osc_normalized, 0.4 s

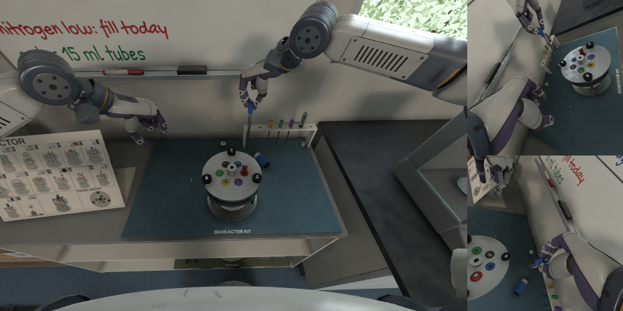R 568 -53 1139, 2 2 -100, 64 76 2, 7, tips 15 37 124, 23 59 125, 6 59 125, -10 43 56, -22 42 50. L 473 216 1095, 0 0 -100, -65 76 0, 22, tips 15 -21 125, 15 -73 126, 6 -43 74, -10 -40 66, -21 -39 60. Base. Head 0 50. Camera 127 0 1435, 64 0 -77, 0 -100 0

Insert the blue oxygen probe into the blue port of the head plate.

[-0.432, 0.174, -0.041, 0.002, 0.005, 0.227, 1.00, 0.000, 0.000, 0.000, 0.000, 0.000, 0.000, 0.000, 0.000, 0.000, 0.000, 0.000, 0.000, 0.000, 0.000, 0.000, 0.000, 0.000, 0.000, 0.000, 0.000, 0.000, 0.55, 0.000, 0.000, 0.000, 0.000, 0.000, 0.000, 0.000, 0.000, 0.000, 0.000, 0.000, 0.000, 0.000, 0.000, 0.000, 0.000, 0.000, 0.000, 0.000, 0.000]
